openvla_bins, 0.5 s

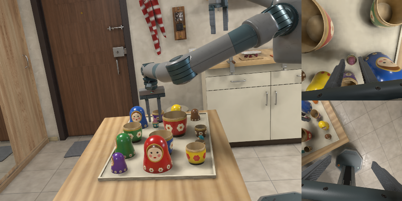R 373 -381 1632, 11 95 29, 64 -29 71, 128. L 22 95 1570, 11 95 29, -99 12 -2, 43. Base. Camera 1461, -11 -95 -29

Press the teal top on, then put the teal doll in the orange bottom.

128 128 128 128 128 128 255 128 74 103 128 128 128 85 128 128 128
